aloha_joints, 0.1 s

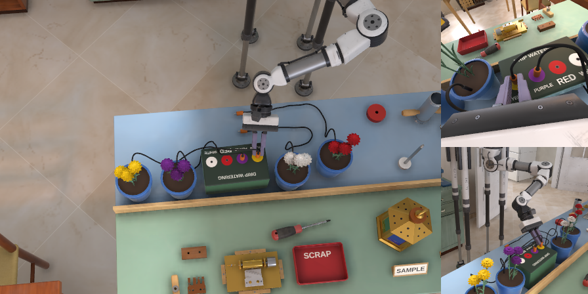R joints -43 92 107 109 -30 -65 -93, 871 -66 125, 80 6 -60, 9 -100 1, 13. Torso joints 680. Camera 1477 -123 1702, -36 -4 -93, -14 99 1
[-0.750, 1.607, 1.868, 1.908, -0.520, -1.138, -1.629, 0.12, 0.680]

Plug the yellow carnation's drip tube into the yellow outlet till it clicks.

[-0.736, 1.598, 1.891, 1.877, -0.540, -1.113, -1.624, 0.00, 0.677]
